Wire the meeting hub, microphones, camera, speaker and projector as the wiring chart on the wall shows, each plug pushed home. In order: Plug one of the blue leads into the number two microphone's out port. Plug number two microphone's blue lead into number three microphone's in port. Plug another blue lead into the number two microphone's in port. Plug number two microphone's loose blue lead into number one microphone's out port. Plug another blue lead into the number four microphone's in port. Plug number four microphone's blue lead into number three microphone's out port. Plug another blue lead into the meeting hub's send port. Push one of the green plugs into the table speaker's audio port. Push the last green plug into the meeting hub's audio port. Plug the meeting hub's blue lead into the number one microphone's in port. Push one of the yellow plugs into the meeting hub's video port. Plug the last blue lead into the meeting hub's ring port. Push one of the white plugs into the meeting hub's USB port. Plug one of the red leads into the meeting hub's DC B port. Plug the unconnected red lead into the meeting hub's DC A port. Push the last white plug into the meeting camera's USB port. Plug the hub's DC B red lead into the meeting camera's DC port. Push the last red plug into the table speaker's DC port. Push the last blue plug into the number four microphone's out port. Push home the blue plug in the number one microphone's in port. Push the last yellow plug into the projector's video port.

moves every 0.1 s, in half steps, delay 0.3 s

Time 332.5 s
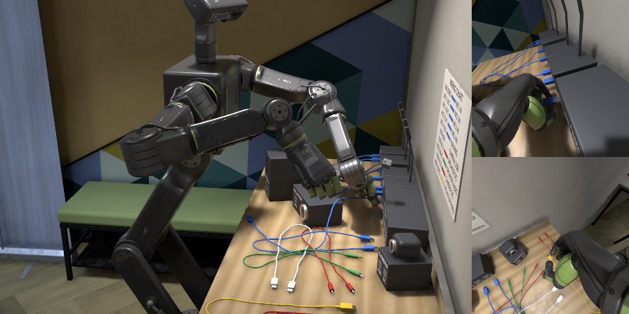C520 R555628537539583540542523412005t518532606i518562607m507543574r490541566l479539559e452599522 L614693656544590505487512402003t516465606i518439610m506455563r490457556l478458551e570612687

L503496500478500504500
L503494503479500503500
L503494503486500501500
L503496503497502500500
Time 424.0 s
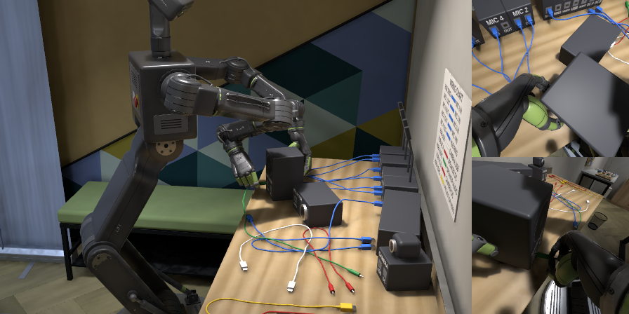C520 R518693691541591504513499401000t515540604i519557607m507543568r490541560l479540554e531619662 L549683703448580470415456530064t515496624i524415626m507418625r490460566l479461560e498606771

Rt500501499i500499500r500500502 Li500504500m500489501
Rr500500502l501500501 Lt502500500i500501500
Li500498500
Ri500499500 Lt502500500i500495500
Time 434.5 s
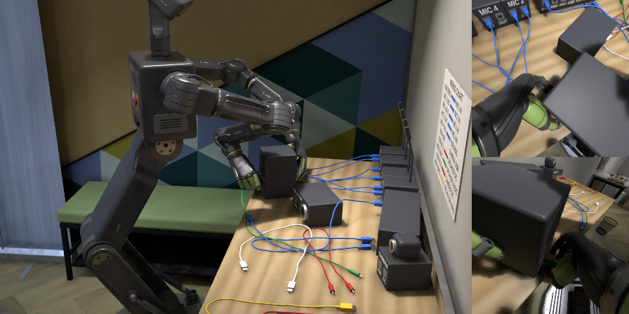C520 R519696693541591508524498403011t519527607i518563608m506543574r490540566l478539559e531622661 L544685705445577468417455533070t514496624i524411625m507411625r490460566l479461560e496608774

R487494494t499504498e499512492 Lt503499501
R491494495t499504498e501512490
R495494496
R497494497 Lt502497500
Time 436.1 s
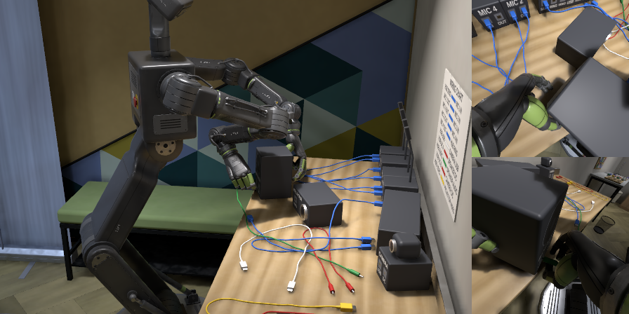C520 R514695693541591507522498402006t518532606i518563608m506543574r490540566l479539559e529627661 L543685704445578469417455533071t514496624i524411625m507411625r490460566l479461560e496608774

R483490501t500501499e498492511
R484488497t499501499e501490508 Lt503496501
R485488495r499499499e500492506
R490490496e500494503
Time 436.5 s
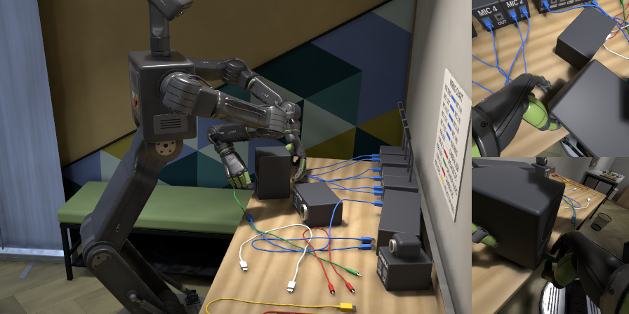C520 R511695696542591506518499402007t520532606i518563608m506543574r490541567l479539559e527627665 L543685704445578469417455533070t514496624i524411625m507411625r490460566l479461560e496608774

Rt499500500e502496501
Rt499499501
Rr501500500 Lt502498500
hold
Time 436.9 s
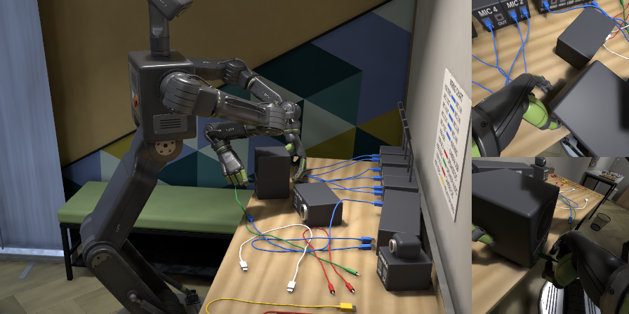C520 R509693695542591506518499402006t519532605i518563608m506543574r490540566l479539559e527625666 L543685704445578469417455533069t515495625i524411625m507411625r490460566l479461560e496607774

Lt502499500
Rt499504500i500495500
R497500500500502500500 L496498499
R495502503t500504500i501495500 L494498500t501500500
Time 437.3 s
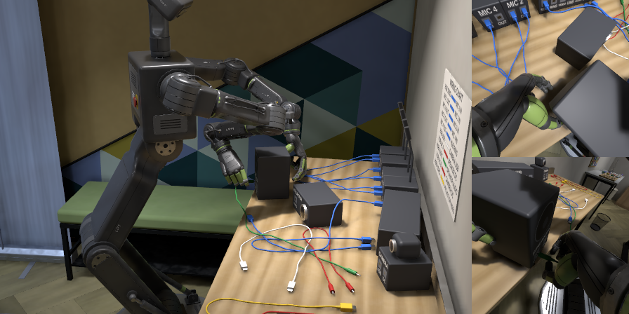C520 R509693695542591507518499402007t518531606i518563608m506543574r490540566l479539559e527625666 L543685704445578469417455533068t516494625i524411625m507411625r490460566l479461560e496608774

R490502505500502500500i501495500 L492498501
R492500503500502500500i501495500 L492498501t500501500
Rt500501500i500500499 L492498501t499502500
R497498500t500499499i500498498 L492498501
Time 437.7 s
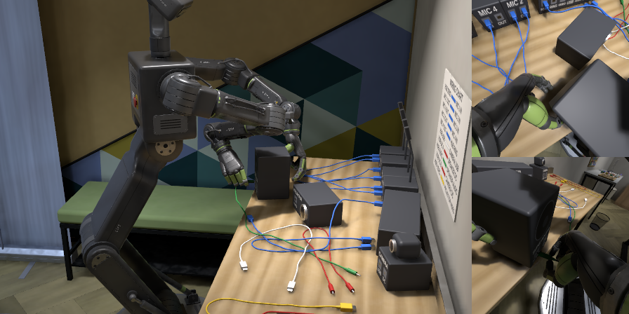C520 R508693696542591506517499401001t517535606i518559608m506543574r490540566l479539559e527625667 L543685704445578469417455533068t516494625i524411625m507411625r490460566l479461560e496608774

Rt501503497i501495496m500500498r500501498l500500498 L492498501
Rt501506496i502491496m500500497r500500497 L493498502
Rt501507496i502492496m500500497l501500497
Rt500508497i501491496m500500497r500500497
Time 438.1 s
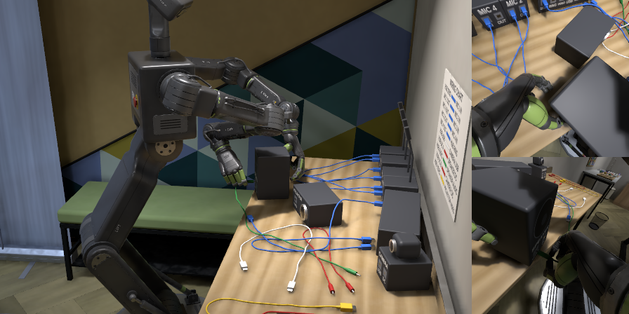C520 R507693696542591506516499401000t518536606i519557608m506543574r490540566l479539559e526626668 L542685705445578469417455533069t516495625i524411625m507411625r490460566l479461560e496607775

Rt500509496i501490495m500500497r500500497l501500498
Rm500500497l500500498
Ri501489494m500500497r500500497l500500498
Rt500509495m500500497l500500498
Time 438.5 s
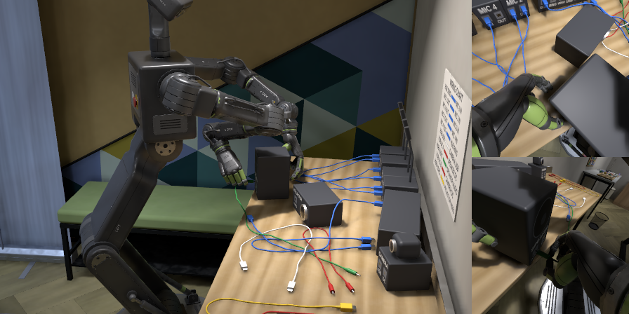C520 R507693696542591506516499401000t519537605i520555607m506543571r491540563l479539557e526626668 L541685705445578469417455533069t516495625i524411625m507411625r490460566l479461560e495607776

Rm500500497r499500497l500501498
hold
Rt501509496i502490494m500501497r500501498l500501498 L497498497
hold
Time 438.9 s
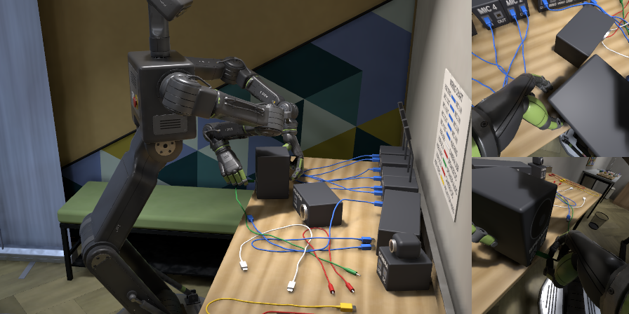C520 R507693696542591506516499401000t518537605i519553608m506544567r491540560l479539554e526626668 L541685705445578469417455533069t516495625i524411625m507411625r490460566l479461560e495607776

L497498497
R500498497t501510496m500501499r499501499l500501499
hold
L498496499
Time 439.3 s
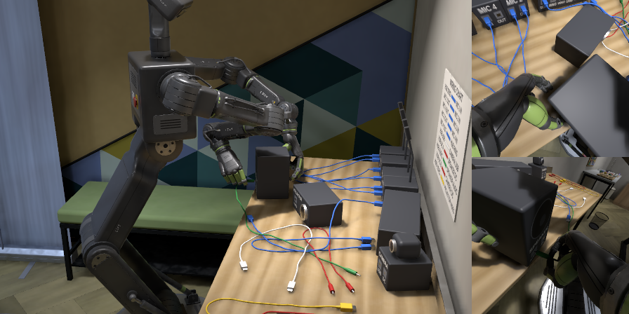C520 R507693697542591506516499401000t518538605i520554608m506544563r490541557l479541552e526626668 L541685705445578469417455533069t516495625i524411625m507411625r490460566l479461560e495607776

Rt501510495i501489493r500502499
hold
R500498500500502500500t502517490i503483488m500499501r500501501l500500501
R503498500500504500500t504525481i506475478m500499502
